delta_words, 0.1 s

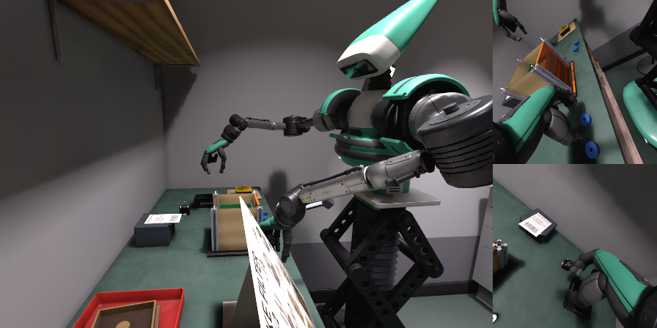R -131 250 1061, 2 100 1, -99 2 -12, 36, tips 15 22 125, 23 72 125, 7 72 125, -10 40 66, -22 39 59. L 93 395 667, 0 100 0, 34 0 -94, 37, tips 15 -21 124, 24 -73 125, 6 -73 125, -10 -40 66, -21 -39 60. Base. Camera 450, 0 21 98, 100 0 0

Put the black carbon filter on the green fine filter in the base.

R left 21 down 3 away 52 tipaway 0t500500500i500499500m500500500r500500499l500500500 L right 0 open 1t500500500i500500500m500500500r500500500l500500500 B500500500
